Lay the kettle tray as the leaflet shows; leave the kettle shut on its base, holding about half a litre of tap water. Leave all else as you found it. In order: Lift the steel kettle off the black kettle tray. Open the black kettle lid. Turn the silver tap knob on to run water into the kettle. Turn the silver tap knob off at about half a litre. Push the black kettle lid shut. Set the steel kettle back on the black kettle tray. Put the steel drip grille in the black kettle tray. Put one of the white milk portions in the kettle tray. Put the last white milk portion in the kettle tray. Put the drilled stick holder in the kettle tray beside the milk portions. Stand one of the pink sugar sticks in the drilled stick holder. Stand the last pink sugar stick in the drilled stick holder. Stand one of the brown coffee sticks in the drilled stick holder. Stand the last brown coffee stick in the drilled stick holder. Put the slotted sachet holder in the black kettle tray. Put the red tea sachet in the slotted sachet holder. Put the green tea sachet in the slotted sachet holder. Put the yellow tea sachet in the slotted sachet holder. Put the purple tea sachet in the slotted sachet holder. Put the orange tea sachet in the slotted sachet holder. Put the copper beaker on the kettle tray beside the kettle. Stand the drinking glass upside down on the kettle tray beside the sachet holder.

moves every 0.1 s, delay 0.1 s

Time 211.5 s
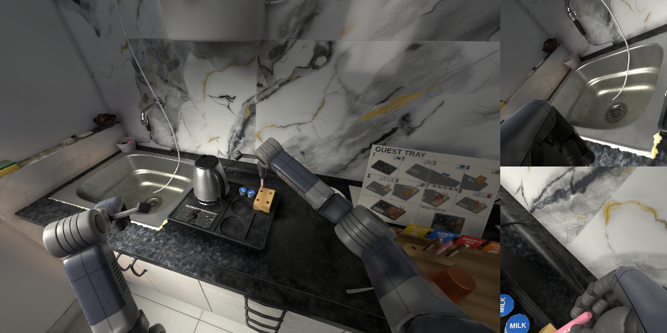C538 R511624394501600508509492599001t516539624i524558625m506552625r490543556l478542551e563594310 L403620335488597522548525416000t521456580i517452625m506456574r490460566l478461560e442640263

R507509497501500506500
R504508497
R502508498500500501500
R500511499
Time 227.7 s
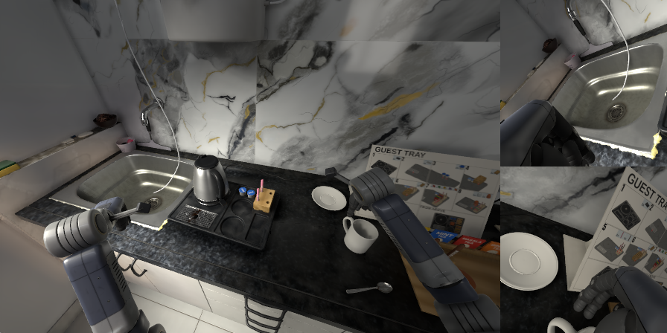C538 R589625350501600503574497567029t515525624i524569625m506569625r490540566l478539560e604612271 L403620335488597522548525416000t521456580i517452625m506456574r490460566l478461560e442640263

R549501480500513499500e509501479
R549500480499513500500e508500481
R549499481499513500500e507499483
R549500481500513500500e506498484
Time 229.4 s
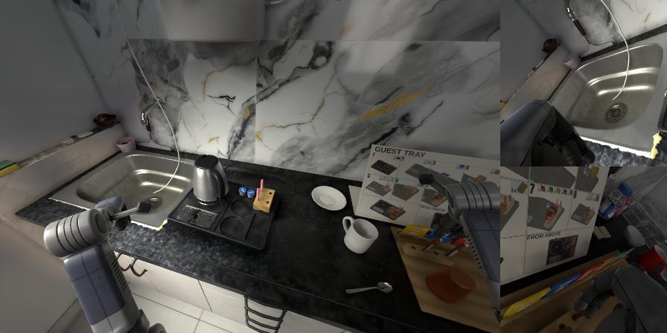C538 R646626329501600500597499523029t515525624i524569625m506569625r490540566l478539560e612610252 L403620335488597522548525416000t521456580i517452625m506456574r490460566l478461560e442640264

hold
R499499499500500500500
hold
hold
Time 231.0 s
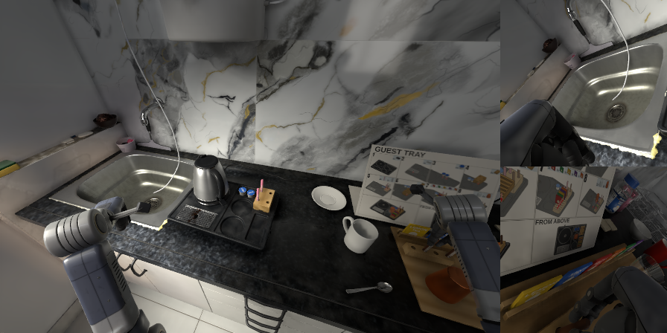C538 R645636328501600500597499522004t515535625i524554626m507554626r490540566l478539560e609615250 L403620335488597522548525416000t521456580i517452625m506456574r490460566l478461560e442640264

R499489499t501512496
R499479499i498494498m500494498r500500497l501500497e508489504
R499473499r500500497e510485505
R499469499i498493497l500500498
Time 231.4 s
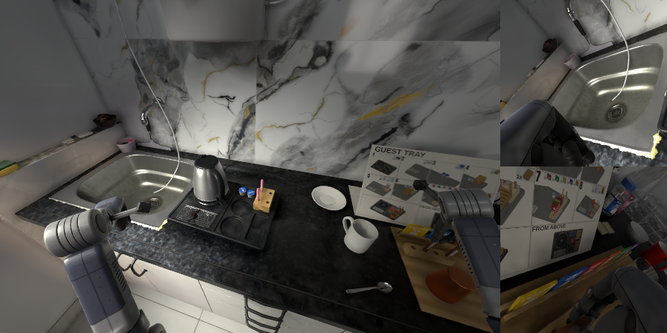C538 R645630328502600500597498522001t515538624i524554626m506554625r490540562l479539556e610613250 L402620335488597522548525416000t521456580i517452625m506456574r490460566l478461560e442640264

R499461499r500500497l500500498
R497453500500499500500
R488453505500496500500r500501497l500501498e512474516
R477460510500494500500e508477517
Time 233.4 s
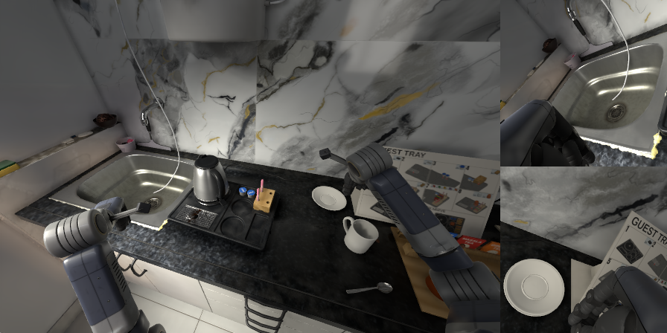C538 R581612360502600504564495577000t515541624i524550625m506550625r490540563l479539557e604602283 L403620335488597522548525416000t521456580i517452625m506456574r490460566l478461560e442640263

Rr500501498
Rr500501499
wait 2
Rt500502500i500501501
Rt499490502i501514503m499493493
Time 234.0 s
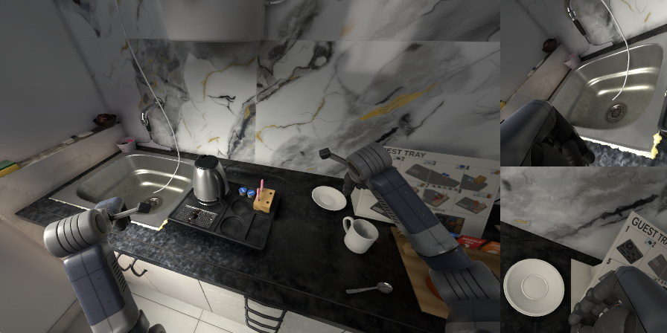C538 R581612360502600504564495577000t515541624i523550625m506550625r490541561l479540555e604602283 L403620335488597522548525416000t521456580i517452625m506456574r490460566l478461560e442640263

Rt500475503i499532503m498487475r500500501l500500501
Rt499462502i494546499m499491460r500500502l500500502
Rt501462498i493537496m501501461r500498503l501498503
Rt501473496i495523495m501505480r500499503l500498503
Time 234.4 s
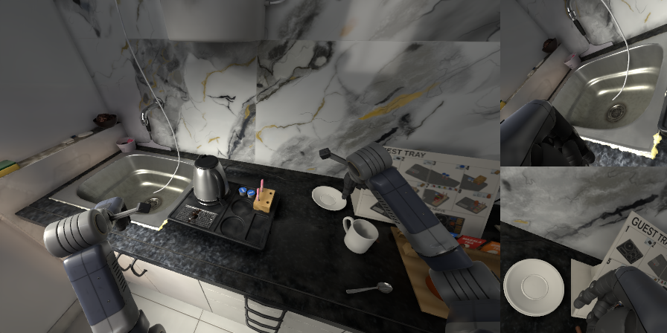C538 R581612360502600504564495577027t515518627i522583629m504537598r490541562l479540556e604602283 L403620335488597522548525416000t521456580i517452625m506456574r490460566l478461560e442640263

Rt500483496i496509497m501503494l500499502
Rm501502497r500500502
Rr500501501l500501501
Rm500501498r500501501
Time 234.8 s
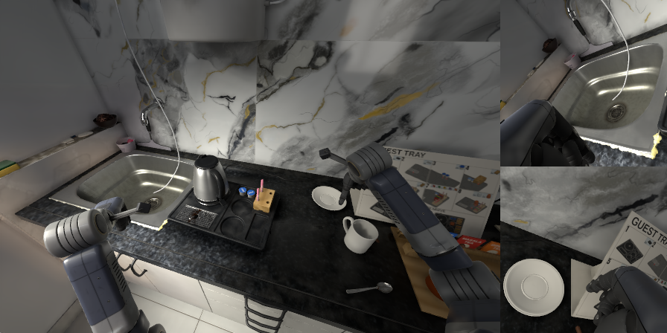C538 R581612360502600504564495577070t515489623i516605624m506542576r490540565l479539559e604602283 L403620335488597522548525416000t521456580i517452625m506456574r490460566l478461560e442640263

hold
R503501497502502501500t500514502i500492502
R509504494505505503500t500517500i500489502
R516507490507508505500t500515497i500488501
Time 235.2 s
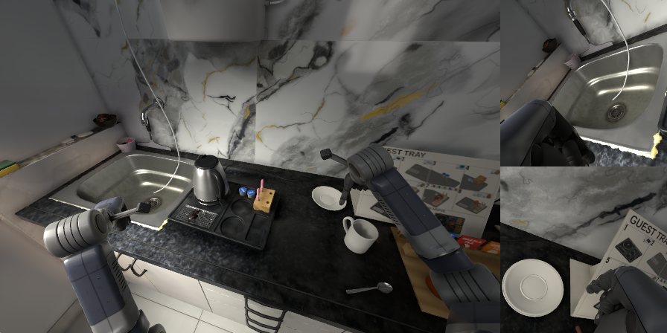C538 R582613360501600506565495576061t515496624i515600625m506543575r490540566l478539560e604602282 L403620335488597521548525416000t521456580i517452625m506456574r490460566l478461560e442640263

R523509488510510507500t500510491i500489494
R525510487511511508500t501511484i500490490
R525511486511512508500t501510486i501488483
R525511486512512508500t501511491i501489487e495524467
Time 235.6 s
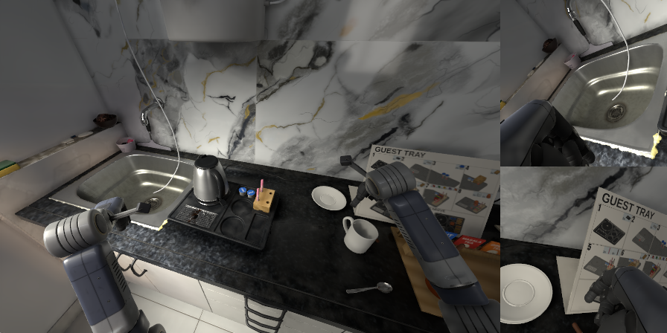C538 R592617356493598521577492564035t516513612i515584618m506543575r490540566l478539560e604612271 L403620335488597522548525416000t521456580i517452625m506456574r490460566l478461560e442640263

R525511486512512508500t501510497i501490493e492523466
R525512486511512508500t501512499i501490499
R525512486511512508500t500503500i500499500
R525512486512512508500t499499499i500499499m500500498r500500499l501500499
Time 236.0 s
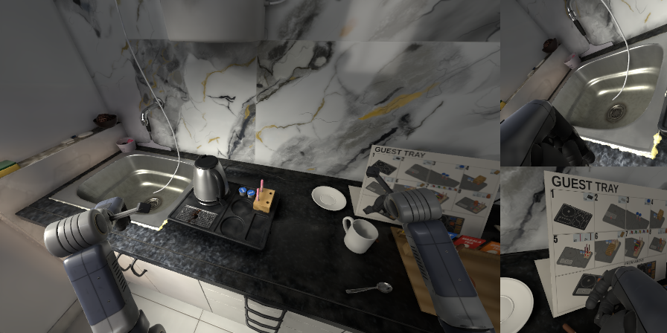C538 R603622351486591539588493547015t517526606i517570608m506543575r490540566l478539560e600622256 L403620335488597522548525416000t521456580i517452625m506456574r490460566l478461560e442640263

R524512486512513508500t500499500i501495500m500501500r500499500l501500500
R523517486511512507500i501495500
R522526487510511507500t501503500i501496500m500500501e468520477
R517537490508509506500t501501500i500499500r500501500e464519480
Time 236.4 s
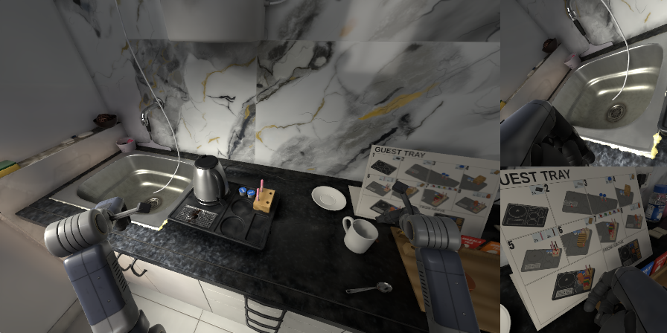C538 R613629346485581557596497529015t517526606i518566608m506544574r490540566l479539560e589632245 L403620335488597521548525416000t521456580i517452625m506456574r490460566l478461560e442640263

R509547494505505503500t500502499i500498499m500500499r500501499l500500499e461517485
R503546498t500501500i500499500m500500499r500501500l500499500
R500538499i500499500
R499525499t500503499i500496499m500500499r500500499l500500499
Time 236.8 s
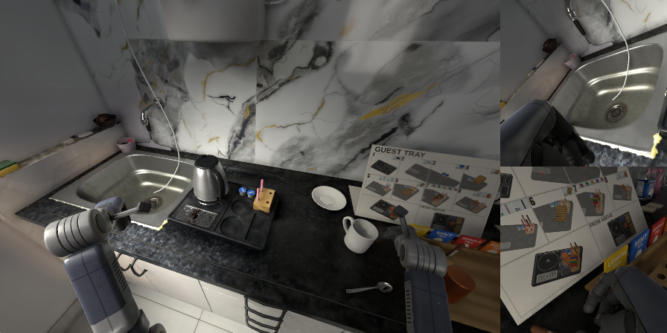C538 R617647344485576563597500523011t517528606i518565607m506544574r490541566l479539559e574639238 L403620335488597521548525416000t521456580i517452625m506456574r490460566l478461560e442640264

Rt500501500i500499500m500500501r500499500l500501500
R500501499t500503499i500497499m500500499r500500499l500501499
Rt500500501i500502501m500500501r500500501l500500501
hold
hold
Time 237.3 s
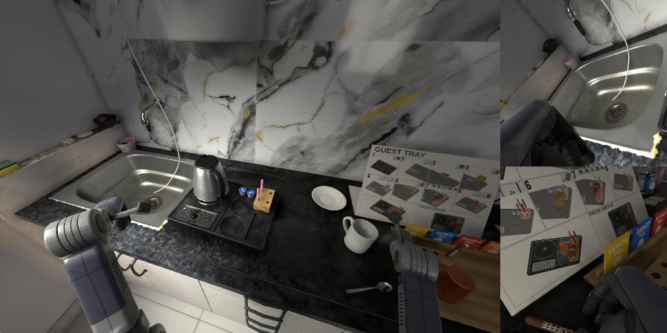C538 R617652344485576563597500523008t517530606i518564607m506543573r490540566l479539559e569640237 L403620335488597522548525416000t521456580i517452625m506456574r490460566l478461560e442640264

hold
R500499498
hold
R500499499
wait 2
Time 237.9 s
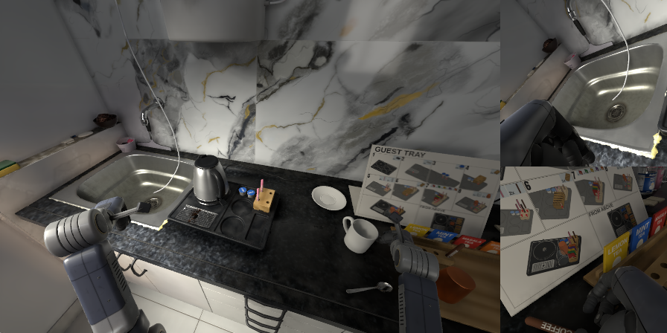C538 R617652344485577563597500523009t517530606i518565608m506544574r490540566l479539560e569640237 L403620335488597522548525416000t521456580i517452625m506456574r490460566l478461560e442640264

R498506499500495501500
R497512498500490501500
R498514498500493500500
R499513499
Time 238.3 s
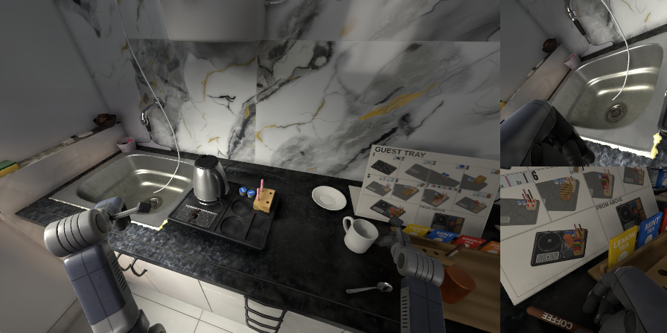C538 R616655344479577561595501532009t517530606i518565608m506544574r490540566l479539560e569641237 L403620335488597522548525416000t521456580i517452625m506456574r490460566l478461560e442640264

R499511499
R500507499
R500505499
hold
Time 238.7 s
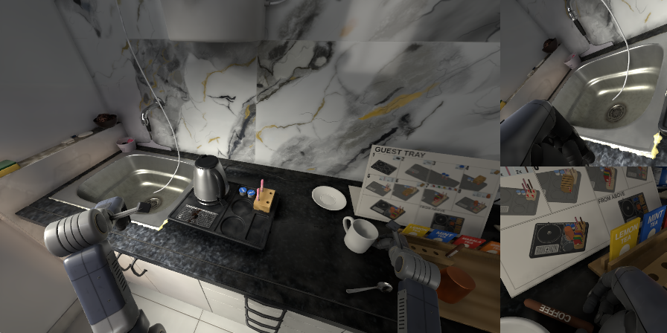C538 R617659344480577561595500532009t517530606i518565608m506544574r490540566l479539559e567641237 L403620336488597522548525416000t521456580i517452625m506456574r490460566l478461560e442640264

hold
Rt500504500i500496500
Rt500505500i500495500
Ri500495500
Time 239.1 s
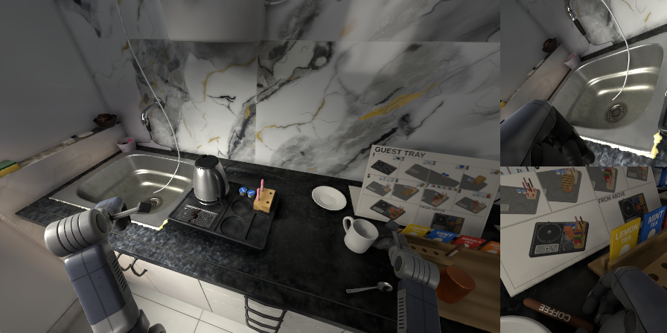C538 R617659344480577560595499532006t517532606i518563608m506544574r490540566l479539559e567641237 L403620336488597522548525416000t521456580i517452625m506456574r490460566l478461560e442640264

Ri500495500
Ri501495500
Rt500501500i501495500
Rt500502500i501495500
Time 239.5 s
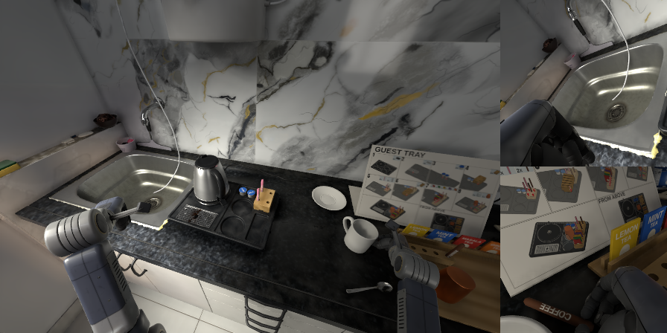C538 R617659344480577560595499532001t517535606i519557608m506544574r490540566l479539559e567641237 L403620336488597522548525416000t521456580i517452625m506456574r490460566l478461560e442640264

Rt500500499i500499499
Rt500503497i500497497m500500498r500500498l500500499
Rt501505496i501495496m500500497r500500497l500500497
R499502500m500500497
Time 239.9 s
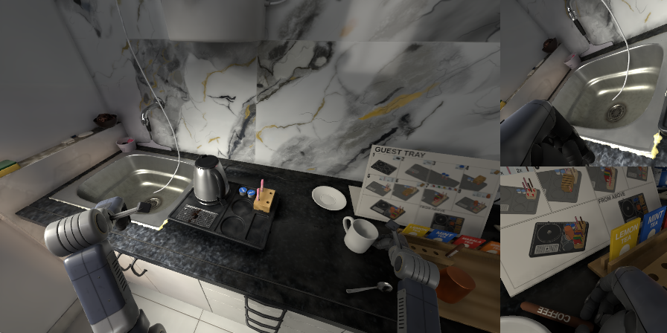C538 R617659344480577560595499532000t517534606i519556608m506544573r490540565l479539559e567641237 L403620336488597522548525416000t521456580i517452625m506456574r490460566l478461560e442640264

R499493499t501506498i501493497m500500497r500500497l500500497
R498481499m500500497r500500497e510497499
R500465499t500505498i501494497m500500497r500500497l500501498e520494500
R500454499t500504498i501496497m500500497r500500497l500501498e528492503
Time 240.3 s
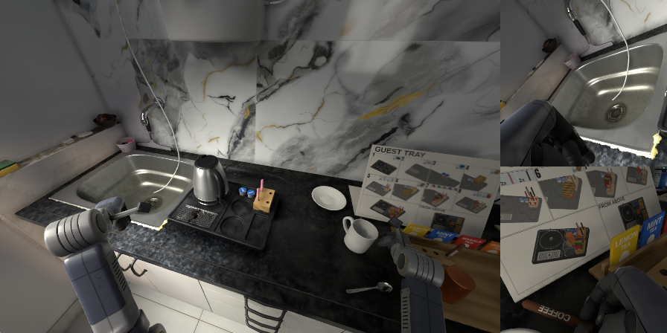C538 R616654344479577560595500532000t518534606i519556609m506544569r491540561l479539555e569641236 L403620335488597521548525416000t521456580i517452625m506456574r490460566l478461560e442640264

R496448501500498499500t500503498i500497498m500500497l500501498e535489507
R492448504498497497500r499501499e538485512
R482459509496494492500t501504498i501496498e534484516
R473474514494491488500t501505498i501495497m500501499r500501499l500501499e528485518
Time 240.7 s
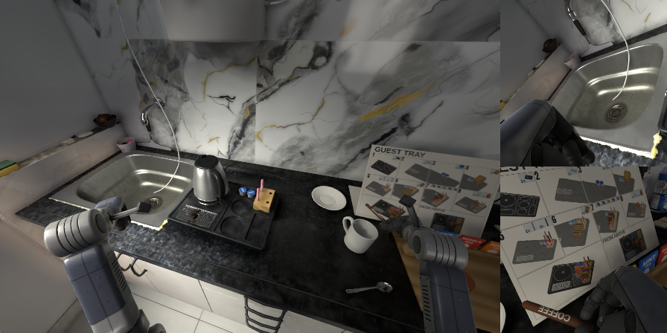C538 R614632345480579558594497535001t517534606i519556608m506544566r490540559l479540553e583636239 L403620335488597522548525416000t521456580i517452625m506456574r490460566l478461560e442640264

R469487516492490487500t500504498i501496497
R468493516492489486500t500503499i501497498r500501499
R467497516492489486500
R467497516492489486500m500500501r500501501l500499501
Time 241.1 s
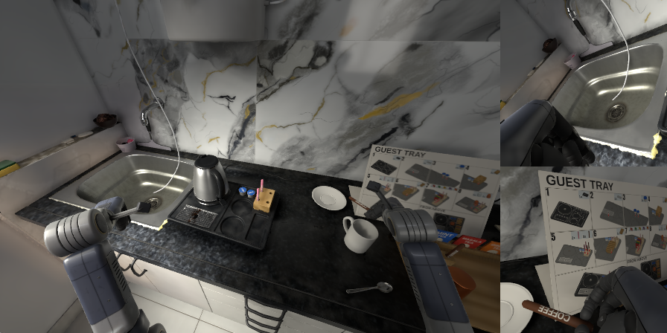C538 R601627352489588546585484550001t518534606i519556608m506545565r490541558l478541552e593630247 L403620335488597521548525416000t521456580i517452625m506456574r490460566l478461560e442640264

R468497516492489486500r500500501e513484528
R468498516492490486500m500499502e512482530
R468498516492490487500
R468498516492489487500
